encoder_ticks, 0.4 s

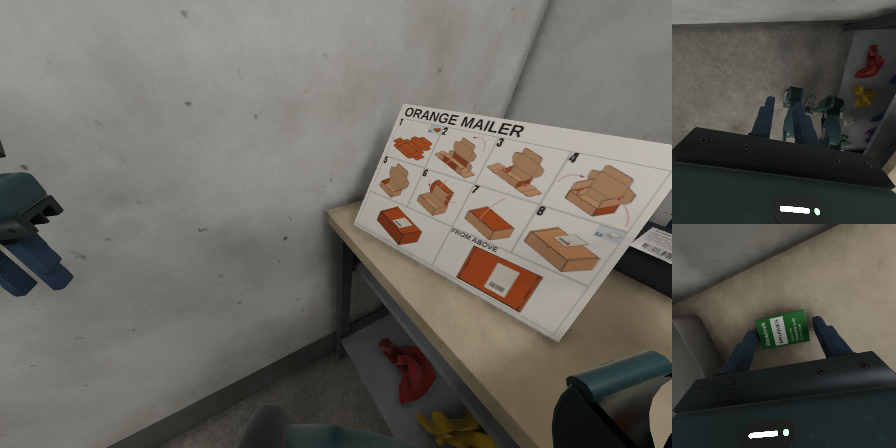R joints 126 85 -126 39 -100 77 -141, 292 -836 878, 3 -33 -94, -100 -10 0, 77. L joints 141 60 -120 115 -62 94 -130, 371 272 998, 0 0 -100, 0 -100 0, 26. Torso joints 271. Base. Camera 114 -21 1214, 78 -19 -60, -24 -97 0
3477,3011,612,2493,914,2921,447,77,3656,2731,683,3359,1343,3122,566,26,271,0,0,2048

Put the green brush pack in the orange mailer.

3443,3005,604,2480,947,2894,443,77,3656,2731,683,3359,1343,3122,566,26,271,0,0,2048
